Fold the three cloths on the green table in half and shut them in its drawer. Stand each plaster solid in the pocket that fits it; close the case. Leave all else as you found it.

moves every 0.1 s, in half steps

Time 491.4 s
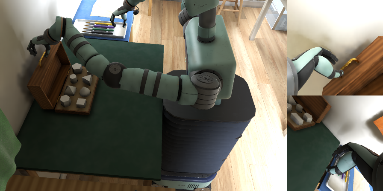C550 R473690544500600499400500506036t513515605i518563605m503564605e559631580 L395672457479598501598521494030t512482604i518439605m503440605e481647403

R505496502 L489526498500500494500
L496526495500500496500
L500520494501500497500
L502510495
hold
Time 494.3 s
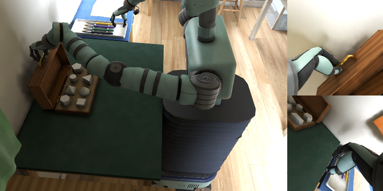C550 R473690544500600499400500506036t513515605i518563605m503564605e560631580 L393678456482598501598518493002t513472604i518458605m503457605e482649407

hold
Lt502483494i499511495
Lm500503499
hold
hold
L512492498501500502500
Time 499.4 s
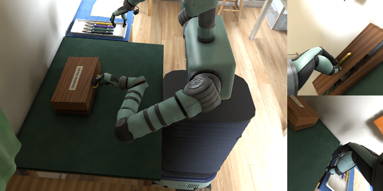C550 R473690544500600499400500506036t513515605i518563605m503564605e560631580 L452710452420560506560580496000t514469604i516458605m504458604e492690375

L510508498500500504500e501502504
L510508498e500500504
L510506498499500503500
L508502499t501486495
L508498499500500500500
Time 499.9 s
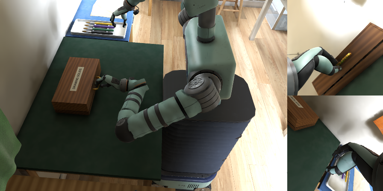C550 R473690544500600499400500506036t513515605i518563605m503564605e560631580 L453713452418557506557582496000t513470604i516459605m504459604e492691376

hold
hold
L507498497
L507500497
L507502497
L507504497
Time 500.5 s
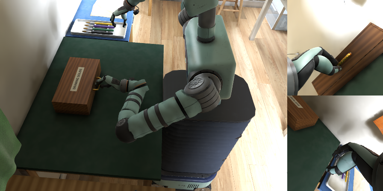C550 R473690544500600499400500506036t513515605i518563605m503564605e560631580 L453714452418557506557582496000t513470604i516459605m504459604e492692376

Lt500485494
Lt500486495i500511496
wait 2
L506500498t500493498i500506498m500502499
Lt500501500i501500500m500501500
Li500499500m500499500
Lt500502500i500499501m500498500
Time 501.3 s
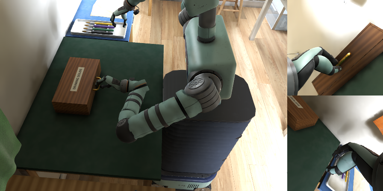C550 R473690544500600499400500506036t513515605i518563605m503564605e560631580 L453714452418557506557582496002t513471604i516456606m503457605e493692376

Lt500502500i499499500m500498499
Lt500503500i500498500m500498499
Lt500508500i500488499m500489499
Lt500507500i501483499m500488500
Lt500504500i502489498
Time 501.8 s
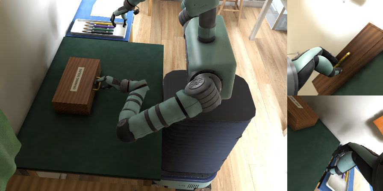C550 R473690544500600499400500506036t513515605i518563605m503564605e559631580 L454714452418558506557582496017t512477604i516446606m503447604e493692376

Lt500500501i502497500m500496501
Lt500499500i501503500m500500501
hold
Lm500501500
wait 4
L500496500
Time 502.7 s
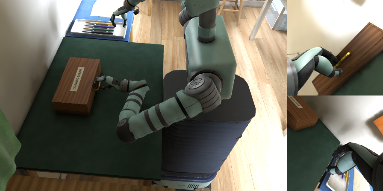C550 R473690544500600499400500506036t513515605i518563605m503564605e559631580 L454714452418558505557582496020t512477604i517444605m503444605e493692376

hold
hold
hold
R505494496t500495500i500506500m500505500 L512492498t500506500i500494500m500494500
R509494495t500489500i500511500m500511500 L525484497t500512500i500488500m500488500
R512492493t500484500i500516500m500516500 L532474494t500517500i500484500m500484500
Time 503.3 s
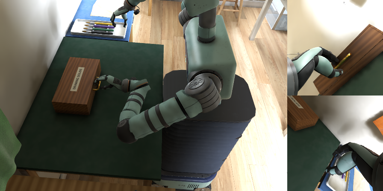C550 R474690544500600499400500506044t512511605i518568605m503568605e560631580 L456713452419558505558582496030t512481604i517439605m503439605e493693376

R514492492t500482500i500518500m500518500 L532466494500500496500t500519500i500482500m500482500e502502495
R514492492t500483499i500514500m500517500 L524460491499500487500t500519500i500482500m500482500e500494494
R512492493i500510498 L515456488498500479500t500518499i500485500m500482500e498492490
R512492491 L509456484497498475500i500490499e499492485
R510492492 L505456479499498475500i500494499e499492485
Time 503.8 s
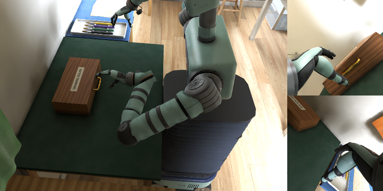C550 R477689542500600500400500506081t512490603i518586605m503589606e562632581 L462703449428569504569572495081t512508604i518414605m503413606e494693373

R510492494t500499500 L503456475500500477500
R510492494 L504458473498500477500
R510492492 L503460469498500477500
R510492492 L504464466500500477500
R510492494 L504466466500500477500
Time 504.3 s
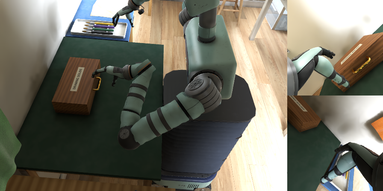C550 R479688541500600500400500506081t512489603i518586605m503590605e564633581 L463693442446584504584554494081t512510603i518411604m503411606e495693368

R510492494 L505468464497498475500e503506497
R510492494 L506470459497498475500
R511492496 L505472457497500475500e503502492
R510492494 L506474453497500475500e492468469
R510492494 L506474448497500475500e485426439
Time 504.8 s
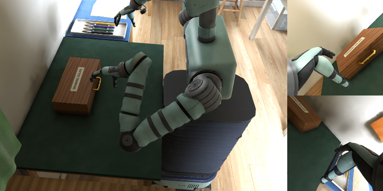C550 R482686540500600499400500506081t512489603i518586605m503590605e566634581 L464686431468595502594532493081t512510603i518411604m503411606e495691365

R510494494 L506476444497500475500e492410424
R510494494 L507476440499498475500e507414422
R511494496 L505478440500498477500e517426427
R509492496 L505482447498500479500e525446441
L504488460498500484500
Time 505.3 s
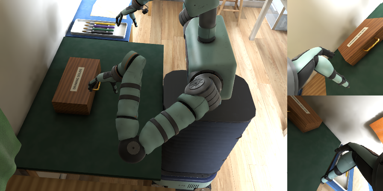C550 R484685539500600499400500506081t512489603i518586605m503590605e568635581 L466681415489599501599511493081t512510603i518411604m503411606e498670345

R506494498 L503492473500500489500
L502496484500500494500
L502496495
hold
R502498499
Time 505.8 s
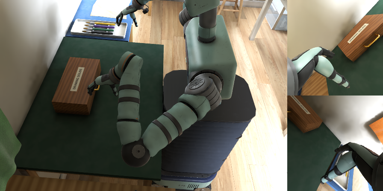C550 R484685538500600500400500506081t512489603i518586605m503590605e568635581 L467680411495600500600505493081t512510603i518411604m503411606e500668342

hold
hold
hold
hold
hold
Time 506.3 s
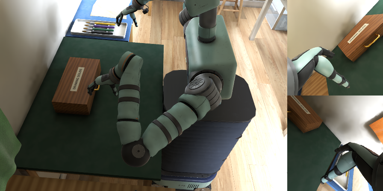C550 R484685538500600500400500506081t512489603i518586605m503590605e568635581 L467680411495600500600505494081t512510603i518411604m503411606e500668342

hold
hold
hold
hold
hold
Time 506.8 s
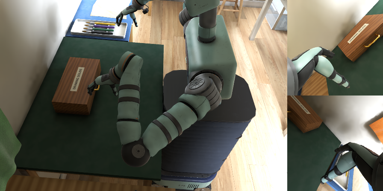C550 R484685538500600500400500506081t512489603i518586605m503590605e568635581 L467680411495600500600505494081t512510603i518411604m503411606e500668342

done
